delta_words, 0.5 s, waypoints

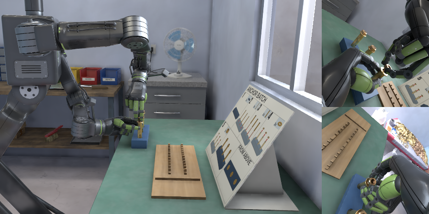R -78 321 1201, -2 100 -2, -10 -2 -99, 11, tips 15 33 124, 24 60 125, 5 57 125, -10 40 58, -21 40 53. L -83 361 1201, 97 14 -21, -21 0 -98, 12, tips 16 -33 124, 24 -59 126, 6 -59 125, -10 -43 56, -22 -42 51. Base. Camera 441, 0 23 97, 100 -2 0

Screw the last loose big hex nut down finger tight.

R right 2 up 1 near 1 tipnear 1 cw 60 tipright 1 close 11t502518494i497488496m500492496r499501499l500501498 L down 1 tipaway 0 close 12t500483495i498511496m499508497r500500500l501500501 B500500500
